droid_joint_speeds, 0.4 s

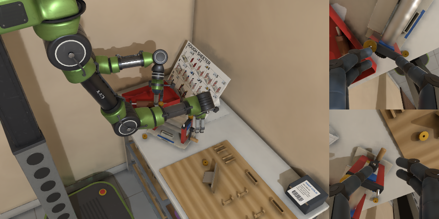R joints 9 15 75 40 -76 106, 588 -233 156, 1 2 -100, -51 -86 -3, 40, tips 0 -29 146, 12 28 147, -12 28 147. L joints -21 19 74 37 -105 75, 504 -10 182, 1 2 -100, -67 -74 -2, 39, tips 0 28 145, 12 -28 147, -12 -28 146. Torso joints 830. Base. Camera -94 -996 1223, 39 61 -69, 84 -55 0

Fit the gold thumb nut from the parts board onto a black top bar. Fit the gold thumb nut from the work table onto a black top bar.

[0.36, 0.11, -0.52, 0.08, 0.05, -0.60, 0.69, 0.000, 0.000, 0.000, 0.000, 0.000, 0.000, 0.000, 0.000, 0.000, -0.07, -0.31, 0.33, 0.03, 0.49, 0.63, 0.69, 0.000, 0.000, 0.000, 0.000, 0.000, 0.000, 0.000, 0.000, 0.000, 0.000, 0.000, 0.000, 0.000]
